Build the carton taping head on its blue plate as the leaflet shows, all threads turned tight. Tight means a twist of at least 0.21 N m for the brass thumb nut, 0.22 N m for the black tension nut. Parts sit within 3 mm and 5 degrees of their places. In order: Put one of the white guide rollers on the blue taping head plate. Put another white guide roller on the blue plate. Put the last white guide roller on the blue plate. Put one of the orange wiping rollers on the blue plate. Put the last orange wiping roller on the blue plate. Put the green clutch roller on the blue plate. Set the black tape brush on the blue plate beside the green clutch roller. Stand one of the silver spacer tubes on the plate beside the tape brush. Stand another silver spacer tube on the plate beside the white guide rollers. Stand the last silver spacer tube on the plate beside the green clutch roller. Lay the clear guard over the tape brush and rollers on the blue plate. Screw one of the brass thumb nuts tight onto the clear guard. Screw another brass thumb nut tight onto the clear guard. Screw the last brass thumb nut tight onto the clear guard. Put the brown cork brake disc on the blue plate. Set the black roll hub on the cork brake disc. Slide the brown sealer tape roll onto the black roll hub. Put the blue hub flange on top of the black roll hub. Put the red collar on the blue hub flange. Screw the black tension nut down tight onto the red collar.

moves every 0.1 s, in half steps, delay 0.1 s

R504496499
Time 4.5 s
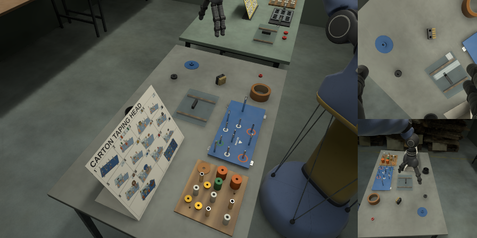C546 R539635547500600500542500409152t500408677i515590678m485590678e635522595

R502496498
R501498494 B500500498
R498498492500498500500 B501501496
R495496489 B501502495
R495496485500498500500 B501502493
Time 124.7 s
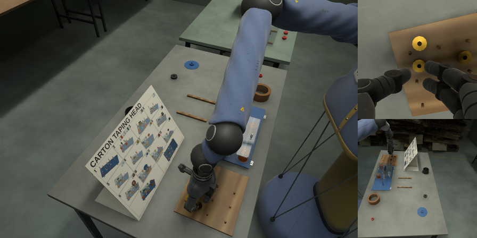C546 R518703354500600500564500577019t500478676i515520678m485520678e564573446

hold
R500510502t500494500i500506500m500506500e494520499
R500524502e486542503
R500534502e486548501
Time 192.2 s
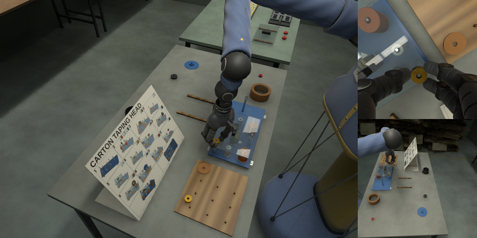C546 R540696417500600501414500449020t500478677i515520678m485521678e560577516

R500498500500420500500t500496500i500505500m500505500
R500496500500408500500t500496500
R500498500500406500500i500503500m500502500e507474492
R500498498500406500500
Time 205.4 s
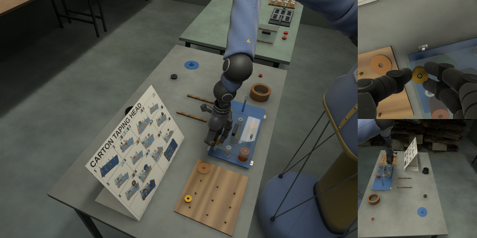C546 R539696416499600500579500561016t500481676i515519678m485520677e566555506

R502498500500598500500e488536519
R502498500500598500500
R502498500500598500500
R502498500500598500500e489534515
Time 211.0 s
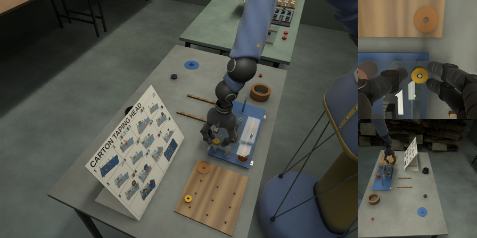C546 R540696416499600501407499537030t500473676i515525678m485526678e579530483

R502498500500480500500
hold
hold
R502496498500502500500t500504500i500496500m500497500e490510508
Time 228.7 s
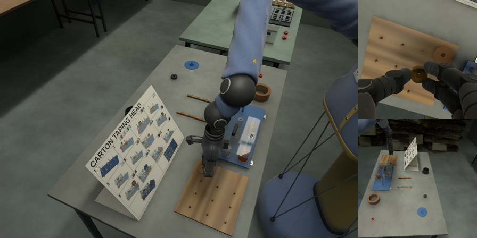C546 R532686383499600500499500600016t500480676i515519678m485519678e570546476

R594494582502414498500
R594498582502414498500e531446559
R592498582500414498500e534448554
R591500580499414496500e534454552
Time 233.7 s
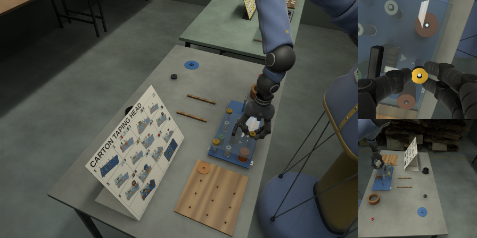C546 R578696426500600501592500461016t500481676i515519677m485519678e571547513

R502500502500594502500
R502500502500596502500e494518511
R502500500502594500500
R504500499502594500500e492518510
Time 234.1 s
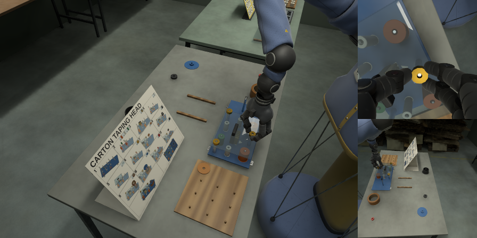C546 R578696426500600500544501410016t500481676i515519677m485519678e570550516

R504500499500596500500
R504500499500596502500e494516510
R504500499502594502500
R503500497502594500500e493516508
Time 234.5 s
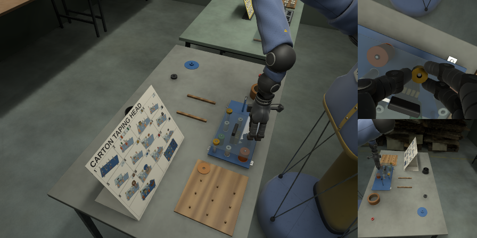C546 R578696427499600501474500403016t500481676i515519677m485518678e569553517

R503500497500594500500
R503500497500594500500e494518510
R503500497500572500500
R503500497500534500500
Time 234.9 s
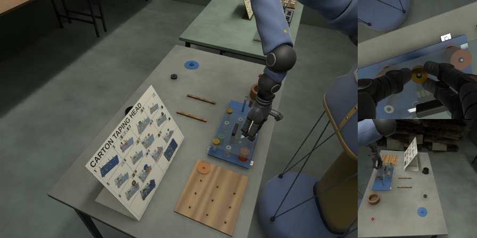C546 R579696426500600500421500438016t500480676i515519677m485518678e568556519

hold
hold
Rt500510497i500492498m500491497
R502500498502498500500t500503499i500497499m500497499
R502500498502490500500t500499500i500501500m500501500
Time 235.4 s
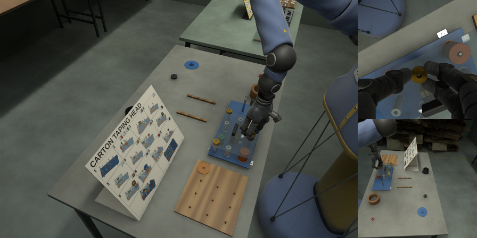C546 R579696426500600500419500441016t500480676i515519677m485518678e568556519

R502500500500476500500t500498500i500502500m500502500
R502500500500448500500t500497500i500504500m500503500e503494505
R500498500500420500500t500497500i500504500m500504500
R500496498500408500500t500496500i500505500m500507500e505486497
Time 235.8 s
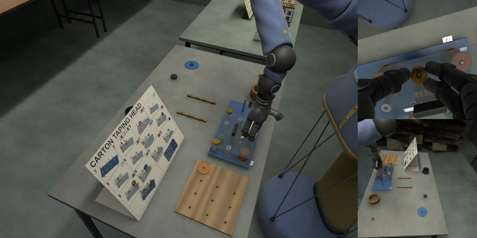C546 R579696427500600501447500415023t500476677i515523678m485521678e568555518

R500498498500408500500i500503501m500505500
R500498500500408500500e505488497
R500498500500408500500
R500496498500408500500i500499500e507486494
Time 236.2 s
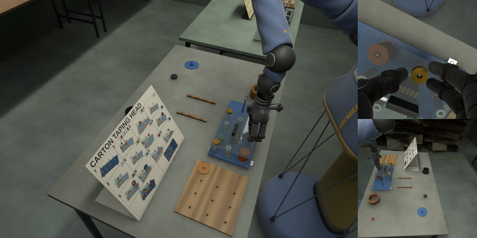C546 R578696427500600500514501401030t500473677i515526678m485526679e569551517

R499498496500406500500m500499500
R499498496500406500500e505488493
R499498496500408500500
R499498496500408500500e506486490
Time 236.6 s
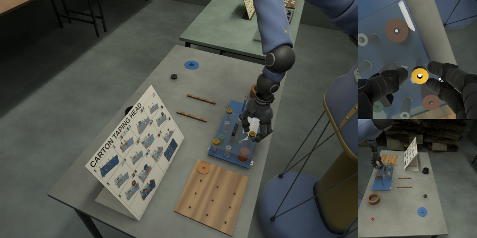C546 R578696426500600500575500434029t500473677i515526678m485525678e571548515

R501498496500406500500
R501496496500406500500e506486490
R501498496500404500500
R501498496500404500500e506486490
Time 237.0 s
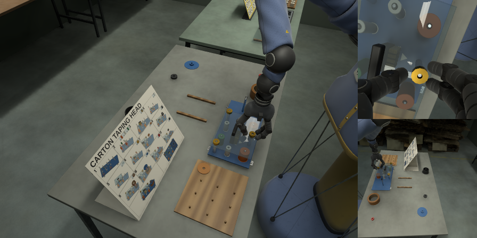C546 R577696426500600501600500500029t500473677i515526678m485525678e572545512

R503498495500402500500
R503498495500402500500e508484488
R503498495500404500500
R503498495500404500500e506486490
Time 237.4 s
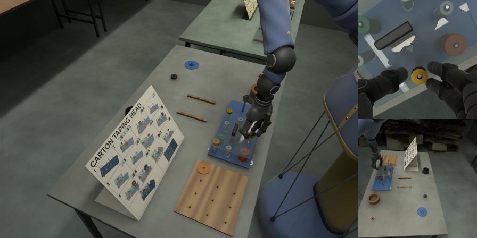C546 R577696425500600501574500568029t500473677i515526678m485525678e574541508

R503498497500404500500
R505498497500404500500e508484490
R505498497500402498500
R506496499500402498500e508486492
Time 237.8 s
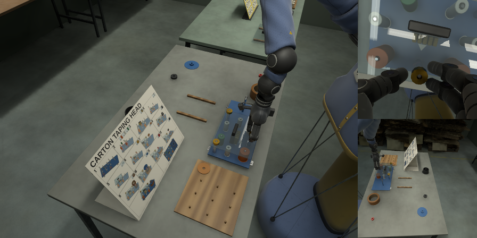C546 R578696425500600501509499600029t500473677i515526678m485525678e576537505

R504496499500404500500
R504498499500404500500e506486490
R504498499500404500500
R504498499500404500500e508486492
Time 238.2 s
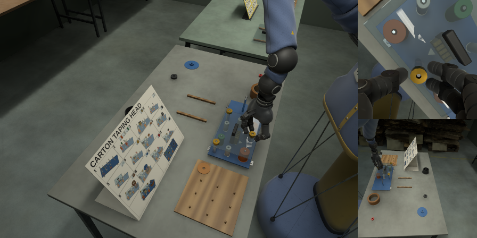C546 R579696425500600501440499580029t500473677i515526678m485525678e578533502

R504498501500402498500e510484490
R502498502500402498500
R502498500500406500500e507488492
R502498500500408500500
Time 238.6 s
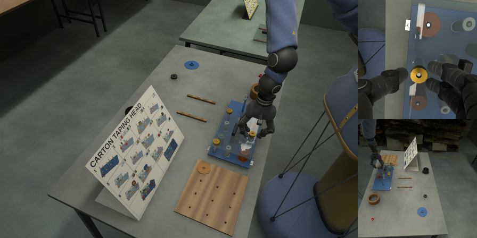C546 R579696426500600501402500519029t500473677i515525678m485525678e580530499

R502496500500432500500e507490494
R500498500500470500500
R502498498
R502498498500500500500
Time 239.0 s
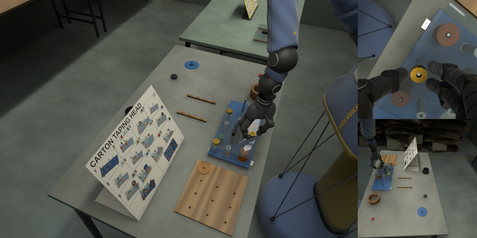C546 R579696426500600501401500488029t500473677i515525678m485525678e581528498

R502498498t500501500i500498500m500498500
Rt500505500i500494500m500494500
R503496495
R505496495500502500500t500505500i500494500m500494500
Rt500505500i500494500m500494500
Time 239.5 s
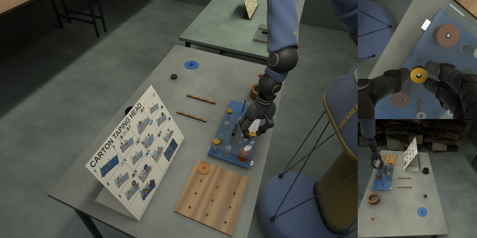C546 R579696426500600501401500489020t500478677i515521679m485521679e581528498

R502498498500506500500t500505500i500499499m500498499
R502498498500512500500t500503499i500496498m500495498
R503500497500524500500t500508496i500493497m500492496
R502500498500542500500t500513494i500489496m500487495e495508505
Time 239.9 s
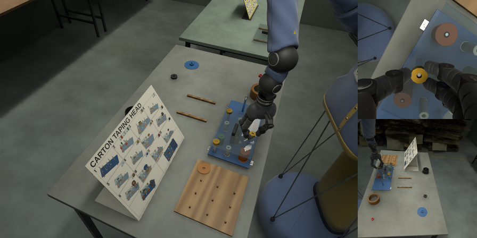C546 R579696426500600501400500499018t500480677i515520678m485520679e581529499

R501498496500562500500i500488496m500487495
R501498496500580502500
R501498496500590502500m500488496e489518515
R501496496500594500500
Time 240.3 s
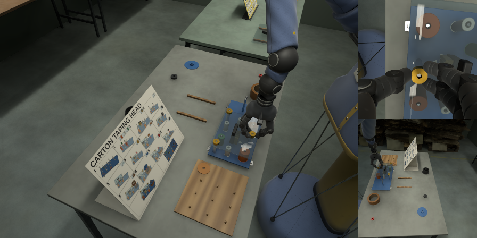C546 R579696425499600501415499553016t500480676i515519678m485519678e579531501

R501498496500594500500e489518515
R501498496500594500500
R501496496502594500500e490518512
R499498496500594500500
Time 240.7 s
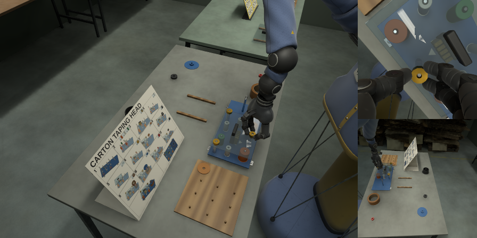C546 R579696425500600501462499593016t500480676i515519678m485519678e577534503

R499498496500594500500e489520517
R500498498500594500500
R499498496500594502500e490516512
R500498498502594502500
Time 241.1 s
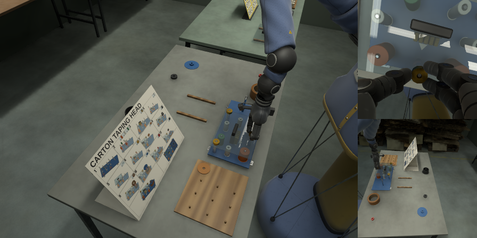C546 R578696425500600500540500592016t500480676i515519678m485520678e575538507

R500498498502594500500e491518514
R500498498500594500500
R500498500500594502500e492520518
R502498500500592502500
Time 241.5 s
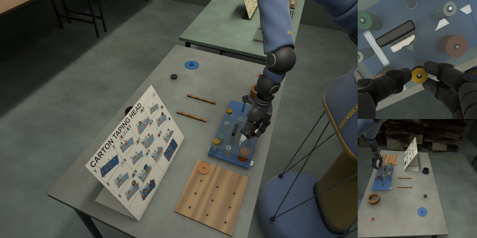C546 R578696425500600501590500543016t500480676i515519678m485519678e573542510

R502498500500594500500e493516516
R502498500500594500500
R502498500500594502500
R502498500500594502500e495518513
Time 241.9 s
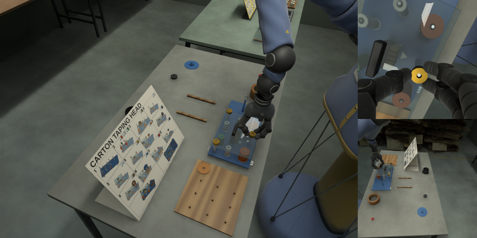C546 R578696426500600501596501473016t500480676i515519678m485519678e572546513

R502498500500594500500
R504496499500594500500e495518513
R504498499502594500500
R503498497502594500500e492518512
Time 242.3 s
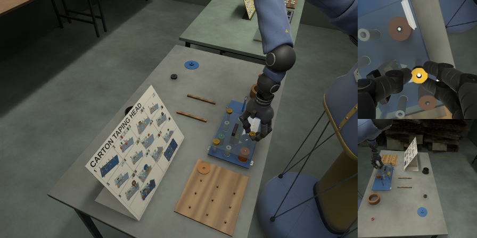C546 R578696426500600501555501417016t500480676i515518678m485519678e570549515

R503498497500594500500
R504498499500594502500e494516511
R504498499500594502500
R505498497500592500500e496516509
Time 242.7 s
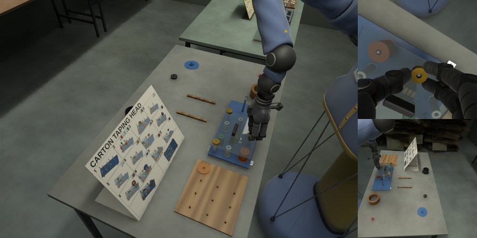C546 R578696426499600501487500401016t500480676i515518678m485518678e569553517

R505498497500594500500
R505498497502594500500e493518508
R505498495500590500500
R503498495500562500500
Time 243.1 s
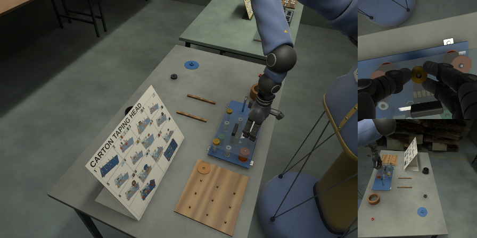C546 R579696426500600501426500433016t500480676i515518678m485518678e568556518

R503496497500526500500
hold
hold
R503498497500498500500t500511496i500492497m500491497
R503498497500496500500t500505498i500497499m500496499e502496500
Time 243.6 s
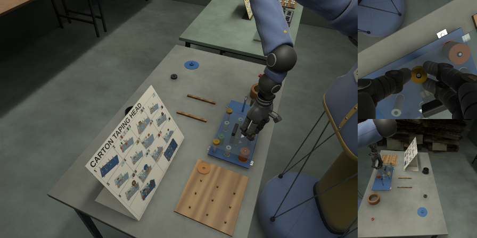C546 R579696426500600501419500442016t500480676i515518678m485518678e567557519

R503498497500488500500t500499500i500501500m500501500
R502498498500474500500t500498500i500502500m500502500
R502498500500448500500t500497500i500503500m500503500
R500498500500420500500t500496500i500504500m500503500e505488497
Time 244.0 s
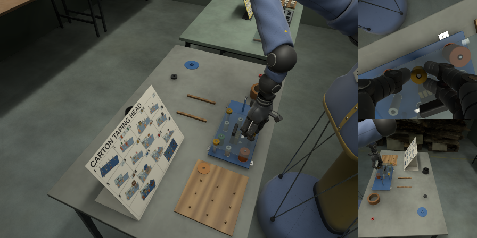C546 R579696426500600500428500430020t500478676i515520678m485521678e568556518

R500498500500408500500t500495500i500505500m500505500
R500496498500406500500t500497500
R500498498500408500500e505488495
R498498498500408500500m500501500
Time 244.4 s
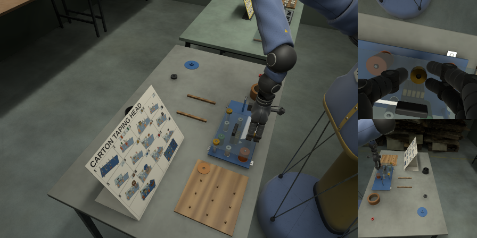C546 R579696426500600500489500401029t500473676i515525678m485525678e569552517

R500498498500406500500e507486494
R500498498500408500500
R499498496500408500500e505488493
R499498496500408500500
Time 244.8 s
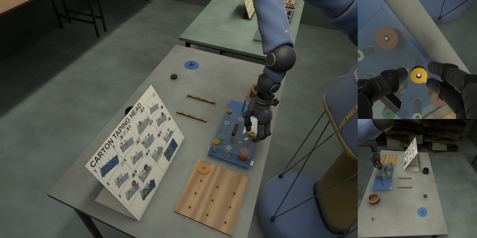C546 R578696426500600500556500417030t500473676i515525678m485526678e571549515

R499498496500406500500e506486490
R501498496500406500500
R501496496500404500500e506486490
R501498496500404500500
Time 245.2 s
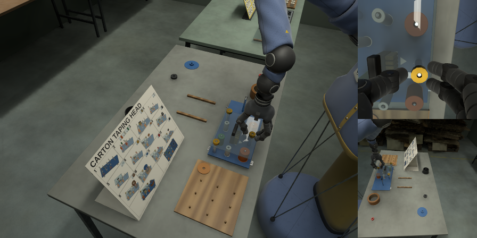C546 R578696426500600501596500474030t500473676i515525678m485526678e572545512

R501498496500404500500e506486489
R503498495500404500500
R503496495500402500500e508484488
R503498495500402500500
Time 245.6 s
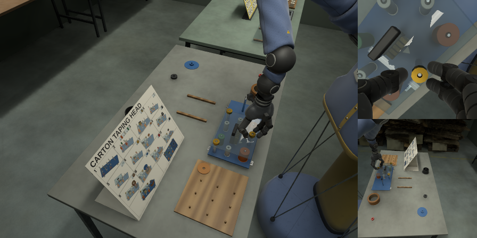C546 R578696425500600501589500546030t500473676i515525678m485526678e573541509

R503498495500404500500e506486490
R505498497500404500500
R505498497500402500500e508482490
R505498497500402498500
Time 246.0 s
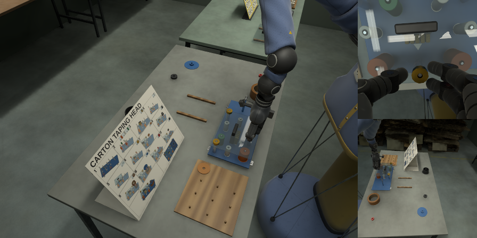C546 R578696425499600501535499594030t500473676i515525678m485526678e575538505

R504498499500404498500e508486492
R504498499500404500500
R504498499500404500500
R504498499500404500500e507488492
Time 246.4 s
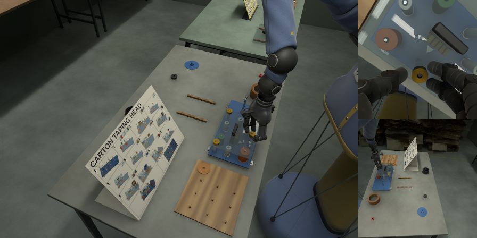C546 R579696425500600501471499596030t500473676i515525678m485526678e577535503

R504498499500402498500e508484492
R504498499500404498500
R502498502500408500500e508486492
R502498502498408500500
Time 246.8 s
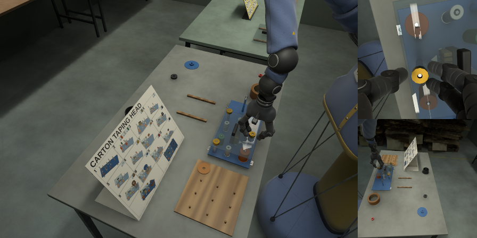C546 R579696425500600501410500544030t500473676i515525678m485526678e579531500

R502496500500408500500e508486492
R502498500500428500500
R502498500500466500500
hold
